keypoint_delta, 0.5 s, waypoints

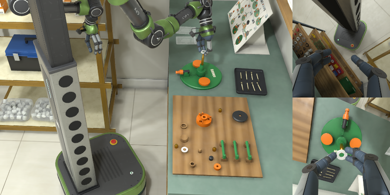R 276 1106 1485, -1 100 1, -37 -1 93, 19, tips 0 -20 145, 12 17 146, -12 17 147. L -280 1157 1565, 10 92 -39, -63 36 69, 49, tips 0 34 146, 12 -32 146, -12 -33 147. Base. Camera 2118, -1 69 72, 100 1 0

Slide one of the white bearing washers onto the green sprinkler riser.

R501534499493501517504500489t500507498i500495499m500493498 L500500500497502503503498497t500500500i500500500m500499500 B500500500
